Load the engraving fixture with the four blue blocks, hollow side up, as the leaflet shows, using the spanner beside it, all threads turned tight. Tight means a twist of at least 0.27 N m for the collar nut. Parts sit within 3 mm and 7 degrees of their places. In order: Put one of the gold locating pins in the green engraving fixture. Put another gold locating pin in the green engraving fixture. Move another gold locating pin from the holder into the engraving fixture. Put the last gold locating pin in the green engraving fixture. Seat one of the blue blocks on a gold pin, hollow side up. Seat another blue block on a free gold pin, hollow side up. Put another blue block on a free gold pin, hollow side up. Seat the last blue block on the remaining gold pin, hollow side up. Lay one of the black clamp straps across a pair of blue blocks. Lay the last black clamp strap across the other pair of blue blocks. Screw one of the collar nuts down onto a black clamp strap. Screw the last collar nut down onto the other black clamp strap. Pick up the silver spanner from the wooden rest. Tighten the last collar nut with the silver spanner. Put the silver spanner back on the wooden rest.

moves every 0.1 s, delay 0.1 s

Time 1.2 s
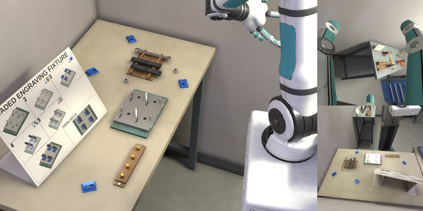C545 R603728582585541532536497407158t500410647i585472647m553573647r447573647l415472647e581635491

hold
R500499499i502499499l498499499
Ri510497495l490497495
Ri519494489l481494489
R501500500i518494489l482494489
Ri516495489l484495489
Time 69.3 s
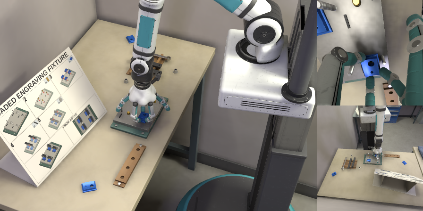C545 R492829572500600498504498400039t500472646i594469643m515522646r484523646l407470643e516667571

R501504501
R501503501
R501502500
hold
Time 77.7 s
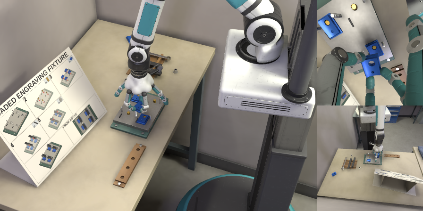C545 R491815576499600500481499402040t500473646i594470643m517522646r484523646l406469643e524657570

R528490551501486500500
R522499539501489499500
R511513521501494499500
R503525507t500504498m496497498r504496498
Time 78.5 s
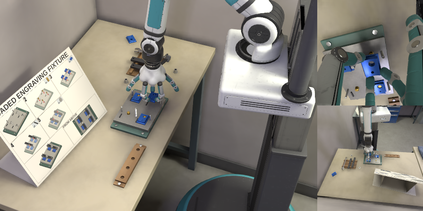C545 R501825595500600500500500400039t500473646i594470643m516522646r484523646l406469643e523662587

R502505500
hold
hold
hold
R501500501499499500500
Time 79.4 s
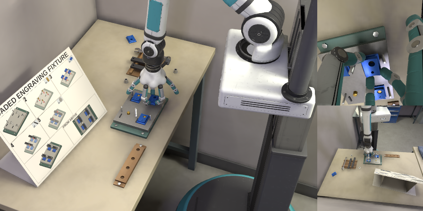C545 R501828595499600499502499400039t500473646i594470643m516522646r484523646l406469643e521666589

R501504500t500503499
R501503500
R501503500
R501502501
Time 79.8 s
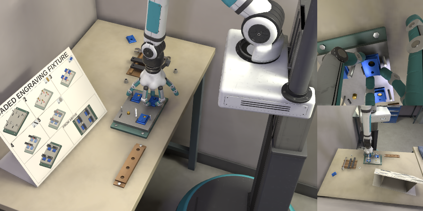C545 R501830595499600499502499400039t500472646i594470643m516522646r484523646l406469643e520668589

R501501500
hold
hold
R501499501
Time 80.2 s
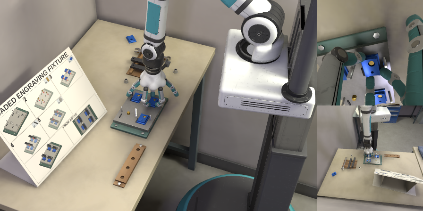C545 R501831595499600499503499400039t500472646i594470643m516522646r484523646l406469643e519668590

Rt500502499m498498499r502498499
R501498500t500501500m499500500r500499500
R501498500t500499500m500501500r500501500
Rt500499500m501501500r499501500
Rt500499500m501501500
Rt500498500m501502500r499501500
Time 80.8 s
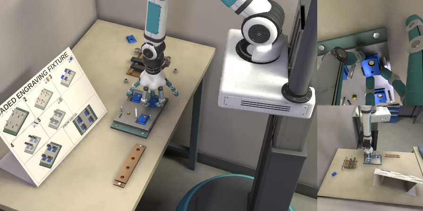C545 R501831595499600499503499400041t500471646i594470643m516523646r483524647l406469643e520668590

R501498501t500495500i505498497m503505500r497504500l495498497
R501497501t500493500i512496492m504506500r496506500l488496492
R501493500i512496492m504505500l488496492
R501488500i511497492l490497492
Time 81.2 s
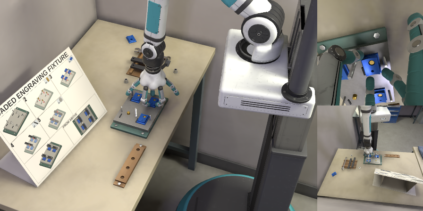C545 R501830595499600499502499400050t500467646i598468641m519527646r481527646l401468640e520668590

R501480501i509497492l493498494
R501470502500501500500t500499500i507498494
R498471513500510500500l493497493
R493483532500526500500
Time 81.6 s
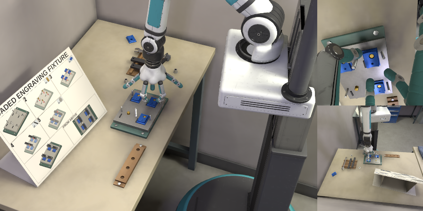C545 R501824596499600499502499400057t500464646i609465633m521530646r479530646l393466635e525660588

R489497548499539499500
R486504557499546499500l496499496
R486505560500548499500
R487505560500549499500
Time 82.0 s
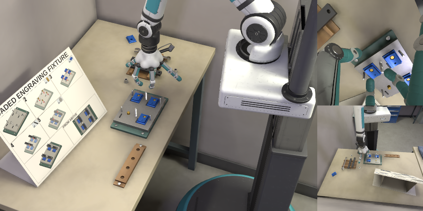C545 R497819614499600498452498412057t500463646i613464629m521530646r479530646l391464632e529661597

R487505560501549500500
R486505560501549500500
R486505559501549499500
R486506559500550499500
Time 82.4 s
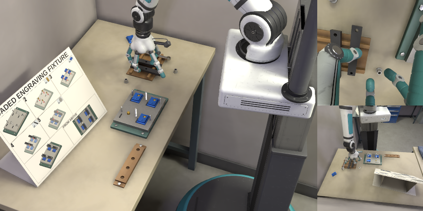C545 R490821640500600499406499467057t500463646i613464629m521530646r479530646l391465633e530670610

R486506559501550500500
R486505559501549500500
R486505558501549500500
R486505559501549500500
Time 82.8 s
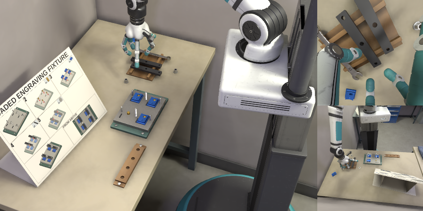C545 R484824666500600499408501540057t500463646i613464629m521530646r479530646l391465633e530682621

R487504556501547500500
R488504550501542500500
R489504545501538500500
R490504537501532501500
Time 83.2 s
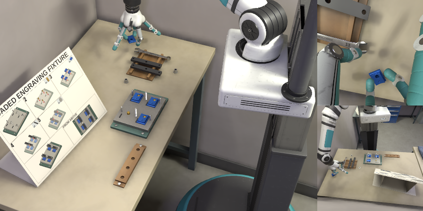C545 R479826688500600499449501586057t500463646i613464630m521530646r479530646l391465633e531701630

R492504529501525501500
R493504525501521500500
R496506517501514500500
R499508507501506501500
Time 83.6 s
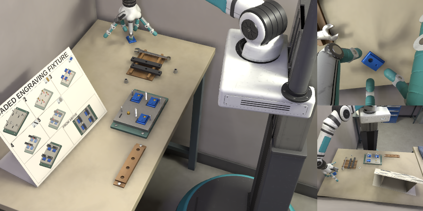C545 R475829704500600499495501600057t500463646i613464630m521530646r479530646l391465633e532721634

R500505501
R501501499501500500500
hold
hold
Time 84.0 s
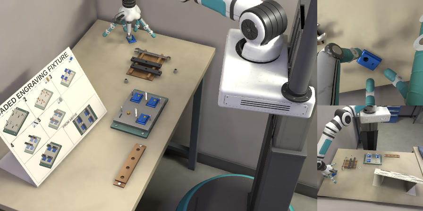C545 R475832706500600499500501600057t500463646i613464630m521530646r479530646l391465633e533727634

hold
hold
R500498498
R500498497
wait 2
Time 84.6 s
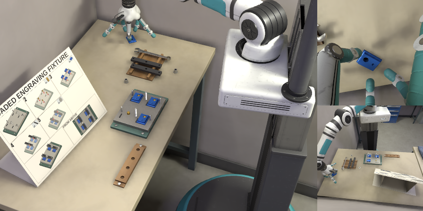C545 R474832706500600499500501600057t500463646i613464630m521530646r479530646l391465633e532727634

R501499499
R502502500
R503505500501500501500
R503509500
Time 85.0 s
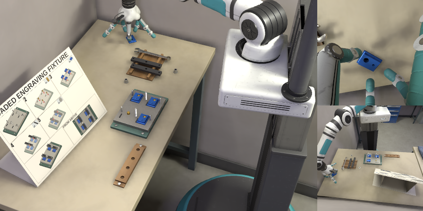C545 R474832706500600500500500600057t500463646i613464630m521530646r479530646l391465633e532727634

R502510499
R501510498
R500506499
R501504499
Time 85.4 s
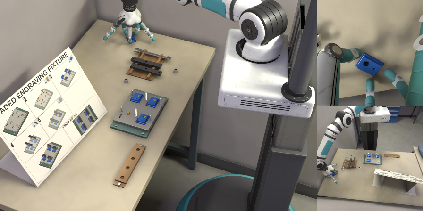C545 R475837707499600500500500600057t500463646i613464630m521530646r479530646l391465633e533731634

R501500499
hold
hold
Rt500501500r500499500
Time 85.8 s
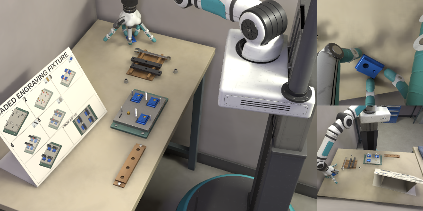C545 R475838707499600500500500600057t500463646i613464630m521530646r479530646l391465633e533733633

Rt500504500m498497500r502496500
hold
Rt500504500r503496500
Rt500504500m498497500r503496500
Rt500504500m498497500
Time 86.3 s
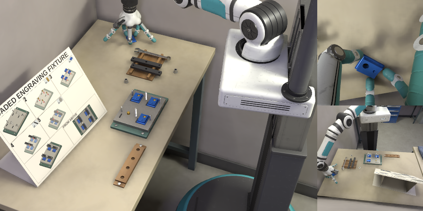C545 R475838706499600500500500600050t500467646i613464630m520527646r481526646l391465633e533733633

Rt500504500r503496500
Rt500504500m498497500r503496500
Rt500499500m498497500r501499500
Rr499501500
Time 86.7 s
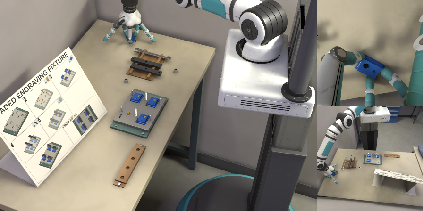C545 R475838706499600500500500600042t500471646i613464630m518524646r483523647l391465633e533733633

Rt500502499m500499500r501498499
Rt500507498i498501502m498498499r504496498l499500499
Ri494502505r504495498l502501502
Ri493502506m498497498l504501503
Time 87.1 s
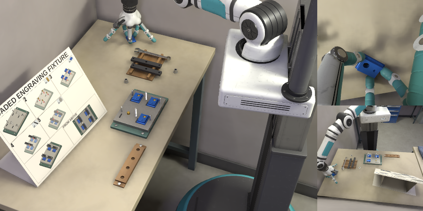C545 R475838706499600500500500600040t500472646i612464630m517523646r484522646l392465633e533733633

Ri494502505l504501503
Ri494502505
Ri494502505l505502503
R501498499
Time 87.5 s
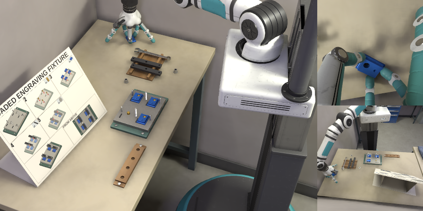C545 R475838706499600500500500600039t500473646i604466637m517523646r484521646l396466637e533733633

R501493499i498500501l505502503
R501485499l506502504
R501472499
R501464497500499500500
